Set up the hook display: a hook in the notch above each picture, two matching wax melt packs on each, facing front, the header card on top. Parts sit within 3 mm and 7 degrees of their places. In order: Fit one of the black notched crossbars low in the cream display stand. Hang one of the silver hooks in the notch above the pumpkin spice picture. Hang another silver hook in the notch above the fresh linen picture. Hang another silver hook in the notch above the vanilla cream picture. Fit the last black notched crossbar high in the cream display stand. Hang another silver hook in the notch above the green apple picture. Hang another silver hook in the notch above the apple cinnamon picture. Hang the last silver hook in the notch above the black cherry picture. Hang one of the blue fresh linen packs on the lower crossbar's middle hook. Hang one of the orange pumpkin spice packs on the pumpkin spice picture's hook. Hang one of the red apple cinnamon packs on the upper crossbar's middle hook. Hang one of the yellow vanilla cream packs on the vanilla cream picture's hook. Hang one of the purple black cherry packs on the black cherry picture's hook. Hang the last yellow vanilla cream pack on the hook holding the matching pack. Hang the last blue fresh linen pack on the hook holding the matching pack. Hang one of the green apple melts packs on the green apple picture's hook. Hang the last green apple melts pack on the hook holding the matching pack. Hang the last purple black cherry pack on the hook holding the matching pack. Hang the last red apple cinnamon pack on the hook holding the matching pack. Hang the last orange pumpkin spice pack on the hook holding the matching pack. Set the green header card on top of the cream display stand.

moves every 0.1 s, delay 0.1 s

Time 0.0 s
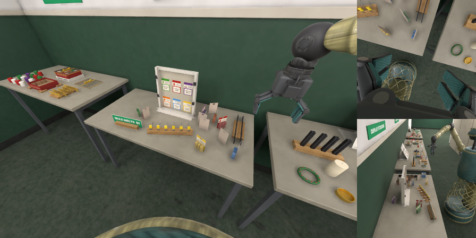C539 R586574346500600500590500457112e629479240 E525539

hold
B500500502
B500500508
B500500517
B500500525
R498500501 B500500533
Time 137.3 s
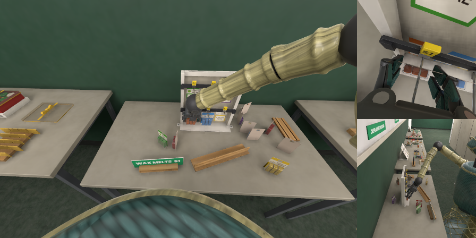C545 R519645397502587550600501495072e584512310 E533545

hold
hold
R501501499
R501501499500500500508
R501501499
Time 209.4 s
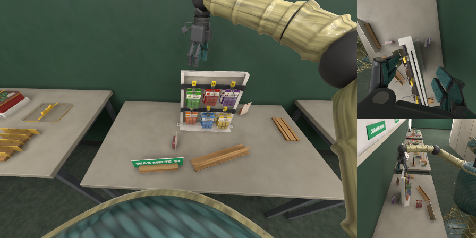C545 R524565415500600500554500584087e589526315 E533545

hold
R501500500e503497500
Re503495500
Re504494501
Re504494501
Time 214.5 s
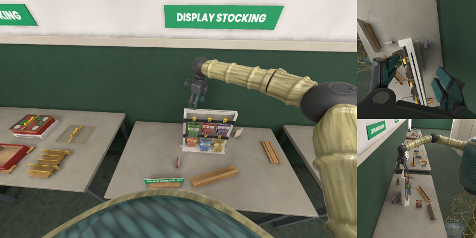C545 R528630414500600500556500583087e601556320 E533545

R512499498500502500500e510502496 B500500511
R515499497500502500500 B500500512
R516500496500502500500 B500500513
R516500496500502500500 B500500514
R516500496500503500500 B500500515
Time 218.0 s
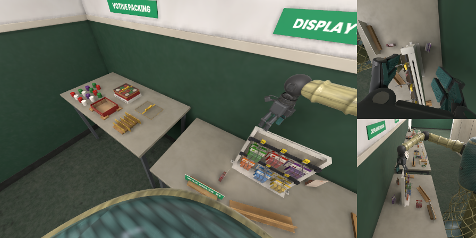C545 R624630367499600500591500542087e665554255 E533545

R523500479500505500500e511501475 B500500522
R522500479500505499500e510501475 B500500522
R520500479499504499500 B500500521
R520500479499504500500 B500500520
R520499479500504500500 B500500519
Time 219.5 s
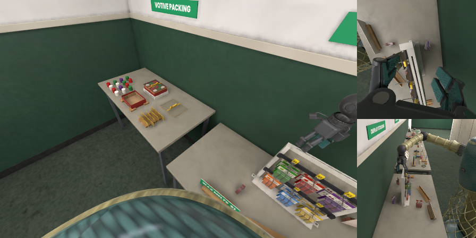C545 R653630335500600500598500521087e675556219 E533545

R508499487500502500500 B500500510
R508500488500502500500 B500500509
R507500488500502500500 B500500508
R506500489499502500500 B500500507
R505499491499502500500e501503492 B500500506
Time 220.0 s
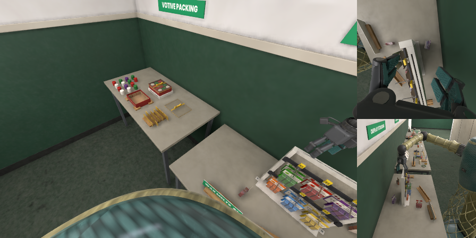C545 R658630328500600500599500517087e676556210 E533545

R505499493e501504492 B500500505
R504500493500501500500e501503491 B500500504
R503500494 B500500503
R502500495500501500500
R502500496
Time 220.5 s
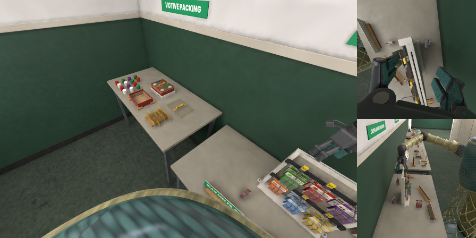C545 R661630324500600500599500515087e677557206 E533545

R501499497
R501499498
hold
hold
hold
E492501
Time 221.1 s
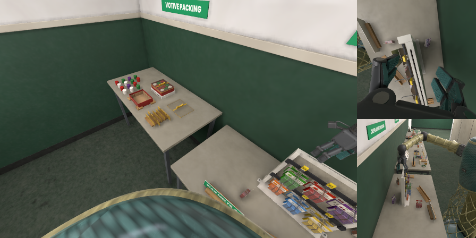C545 R661630323500600500599500514087e677557205 E533545

E472503
E442506
E410510
E382514
E361516
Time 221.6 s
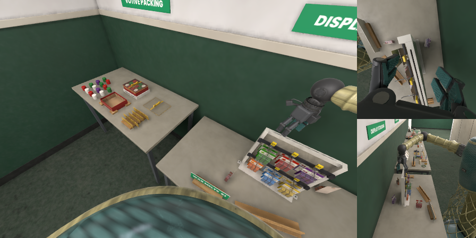C547 R630630363500600500591500540087e677557253 E518547

E350517
E349517
E359516
E379514
E407511
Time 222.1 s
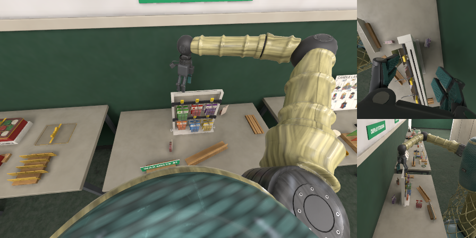C552 R496628418500600500535500594087e606555374 E472552

E441507
hold
hold
hold
hold
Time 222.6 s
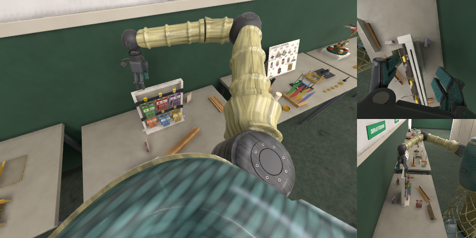C554 R446627411500600500509500600087e564554398 E457554

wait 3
Re499492499
Re497483498
Re496475496
Re496472495
Re494473495
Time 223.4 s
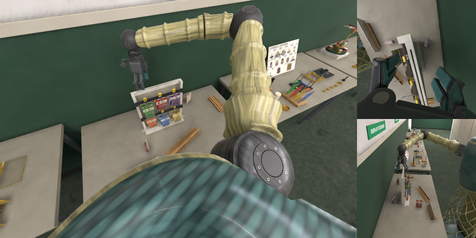C554 R446627411500600500509500600087e563548397 E457554

Re492474495
Re491473494
Re491471493
Re490470492
R500499499e489471491
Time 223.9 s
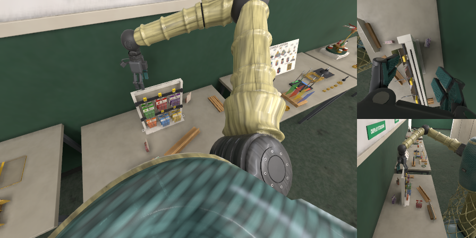C554 R446627410500600499509501600087e559533394 E457554

Re487471490
R500499500e486470489
Re484470489
Re483471488
Re482471487
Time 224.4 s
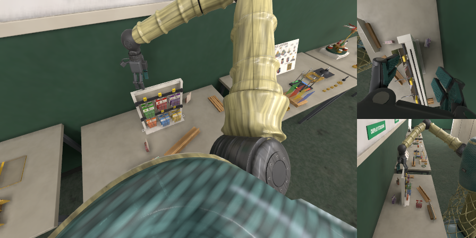C554 R446627411500600499509501600087e550513387 E457554

Re481472486
R500499500e480473485
Re479474485
Re478475484
Re477476484
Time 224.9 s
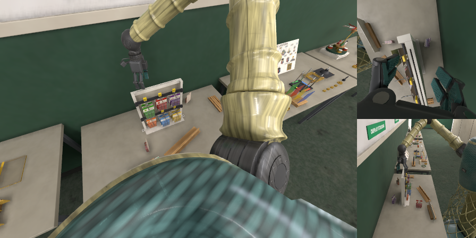C554 R446627411500600499509501600087e538499379 E457554

R500499499e476478483
R500499500501501500500e479481485
R500499500e489491492
R500499500500500500500e497498498
hold
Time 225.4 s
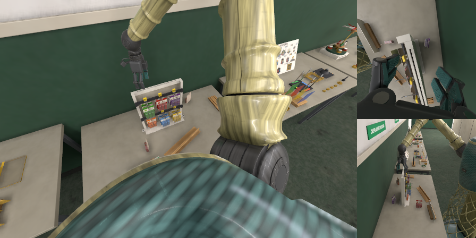C554 R446627411500600500509500600087e531491373 E457554

hold
hold
R495500507500504499500
R491502516500508498500
R488507523499512497500
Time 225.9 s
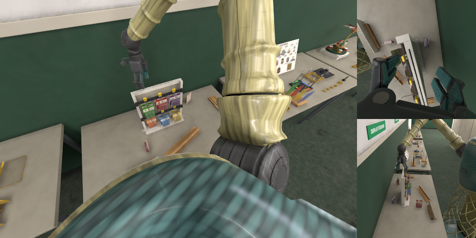C554 R445627414501600500513500599087e527492374 E457554

R487510527498516496500
R487513527498518496500
R487514524498518496500
R489518519498517497500
R490522516498517498500e479523511
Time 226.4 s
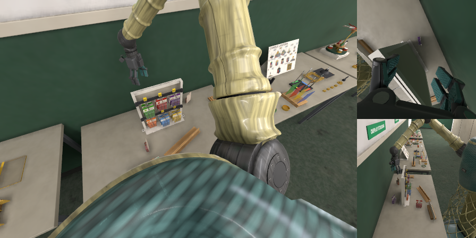C554 R439633426507600495541502591087e514500377 E457554

R491527512498518498500e480524510
R492530509498518498500e478524508
R492533505499517497500e478525508
R492535503499517498500e480526508
R493537502498518498500e481527507
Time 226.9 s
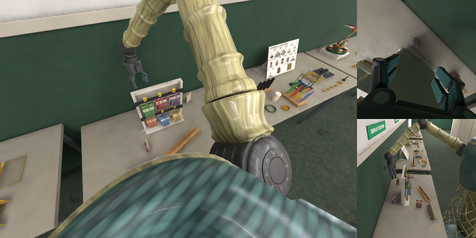C554 R434649432509599488569503572087e502514383 E457554

R494538501498518498500e482528507
R494539501499518499500e485528507
R494540500499517499500
R494541498498517498500
R494542498498518499500
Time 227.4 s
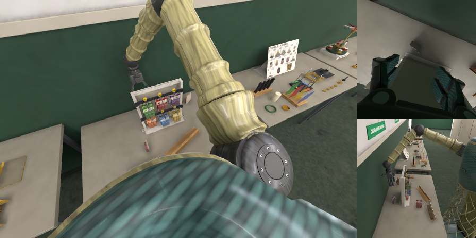C554 R430670433507598481589502545087e492530387 E457554

R494542498498518499500
R495541497498517499500
R496539495499514500500
R496535495499511500500
R498525496
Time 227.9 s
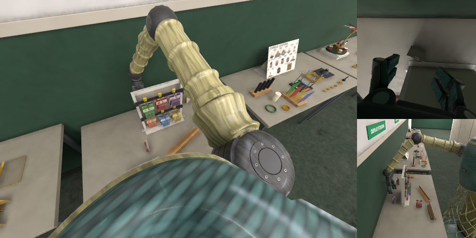C554 R428694431503597475599500514087e485549389 E457554

R500515496500502500500
R500506498
hold
hold
hold
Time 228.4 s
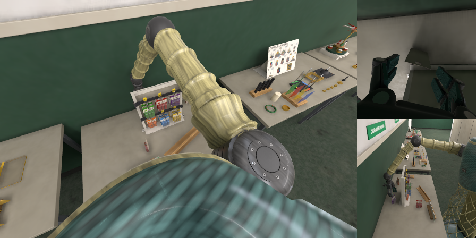C554 R427702430502597474600500508087e483555390 E457554

hold
hold
R499499499
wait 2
R500500499
hold
R500504498e503504502
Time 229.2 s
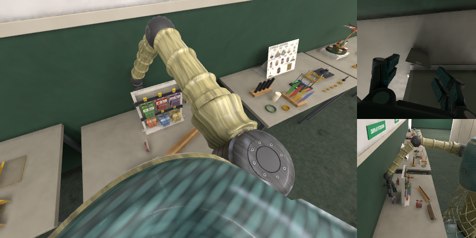C554 R427702430502597474600500508087e483555389 E457554

R501512496
R502521494
R502526492
R502524492
R501517494
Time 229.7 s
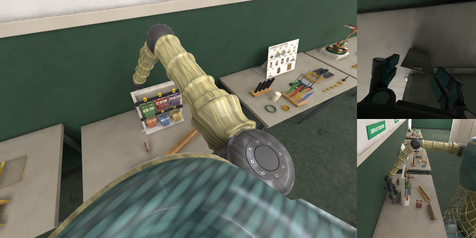C554 R428713427502597474600500508087e482563390 E457554

R501509496
hold
hold
R500499500500499500482
hold
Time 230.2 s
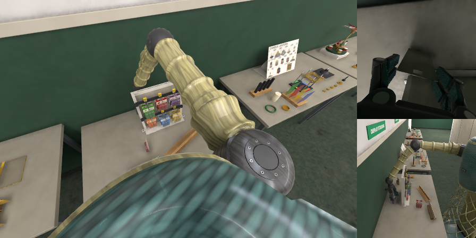C554 R428715426502597474600500509087e482564390 E457554

R500500500500500500500
hold
R500498499
R499489499
R497479499
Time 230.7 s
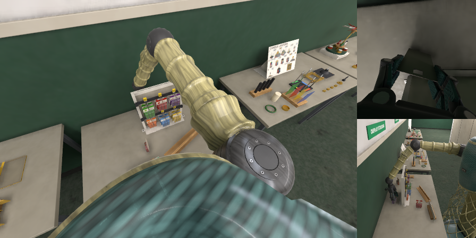C554 R428715426502597474600500509072e482564390 E457554

R490474497500498500500
R482474493500496499500
R471474487500493498500
R464473482500492498500
R462473476501492499500
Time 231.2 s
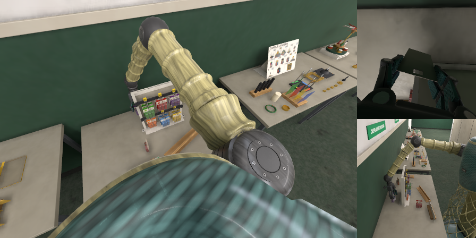C554 R416699421506597475598499518072e474553385 E457554

R465476470501492499500e480482484
R470479464500493500500e482482485
R475483459499494500500e482480483
R480487455499495500500e484479483
R485492451500497501500e487479484
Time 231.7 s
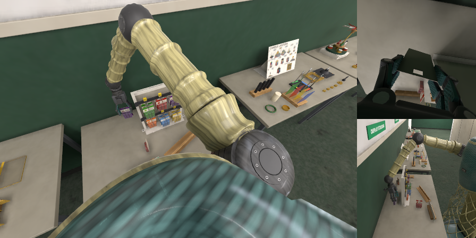C554 R401689403509597476596498530072e465543377 E457554

R491496449500498501500e490481486
R496500448499499501500e490483486
R499505448499499501500e488488486
R500509450499499501500e487492486
R501515451e485499487
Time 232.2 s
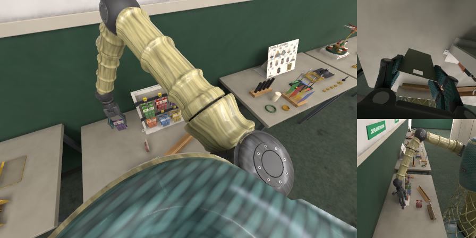C554 R398690372508597476594500533072e457533367 E457554

R503520453
R505526457
R507530461
R507530470500499500500
R506527479
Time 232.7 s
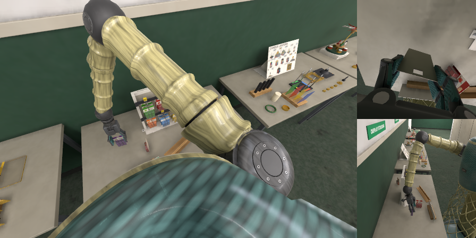C554 R400703351508597476594501533072e448537361 E457554

R504524488
R502522494
R501516499
R500510500
R500504500
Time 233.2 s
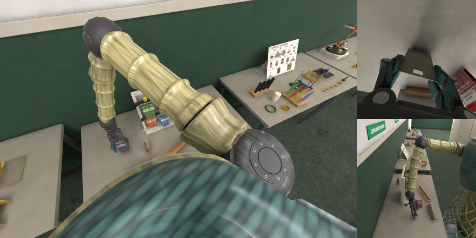C554 R402715346508597476594501534072e443547359 E457554

hold
hold
Re505505507
Re513506515
Re516510519
